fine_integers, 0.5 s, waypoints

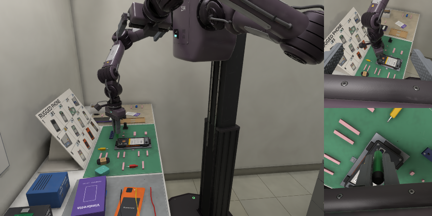R 421 -109 102, 1 1 -100, 47 -88 0, 14. L 352 174 557, 15 -88 -45, -99 -11 -13, 110. Base. Camera 504 862 562, -30 -89 -34, -95 32 0
42104,-10924,10218,-30445,-7595,-99,1395,35230,17413,55686,16141,-15692,11239,11000,0,0,0

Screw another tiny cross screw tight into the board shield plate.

42240,-11052,10059,-30013,9164,40,0,35252,17418,55683,16157,-15709,11222,11000,0,0,0
